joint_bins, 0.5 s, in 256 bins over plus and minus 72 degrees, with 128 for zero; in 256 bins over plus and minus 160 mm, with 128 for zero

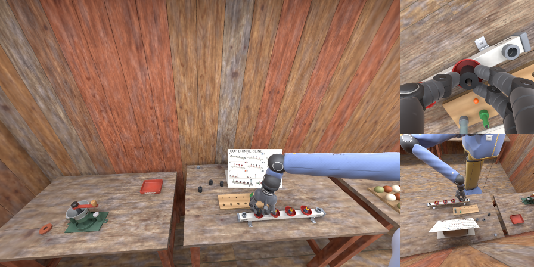R joints 85 75 -111 123 -67 -16 85, 512 -476 99, 2 0 -100, 65 76 1, 20, tips 0 -22 176, 15 20 178, -15 20 178. Torso joints 897. Base. Camera 142 -30 888, 85 -20 -50, -23 -97 0

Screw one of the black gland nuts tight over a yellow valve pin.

126 126 131 128 124 126 221 8 128 128 128 128 128 128 128 128 128 127 128 128 128
